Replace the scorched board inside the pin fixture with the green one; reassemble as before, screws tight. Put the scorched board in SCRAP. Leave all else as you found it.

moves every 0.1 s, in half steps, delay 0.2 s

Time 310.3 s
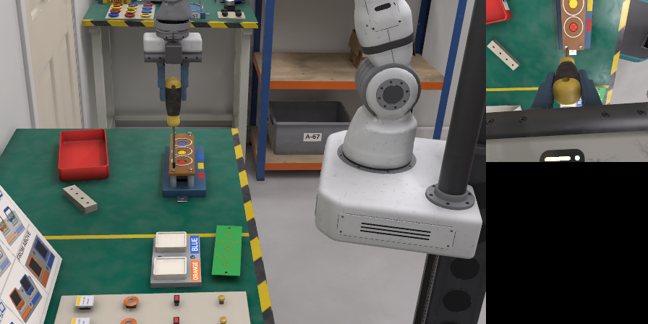C527 R471623550500600500600500502031e550514550

R500498500498618501500
R500498503498618501500
R500500503500616500500
R498500501499616498500
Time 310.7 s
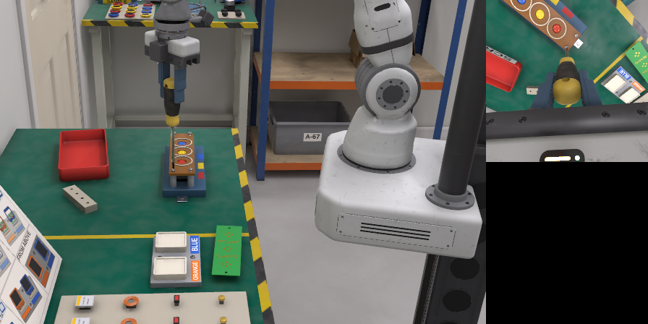C527 R470623550500600500566500425031e550514550

R500500500497616500500
R501500502498616501500
R501500502500618500500
R500498500500618500500
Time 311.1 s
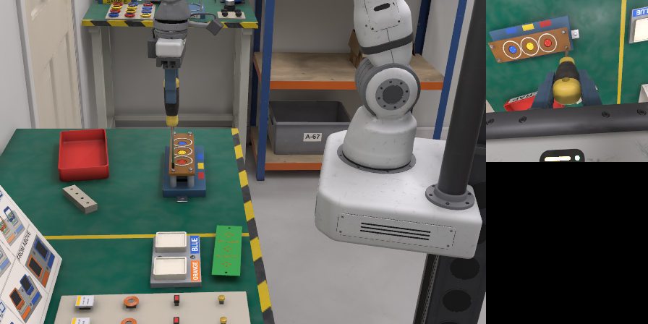C527 R470623551500600499487499401031e550514550

R500498500500616500500
R503500500498616501500
R503500500498616501500
R501502502500616500500
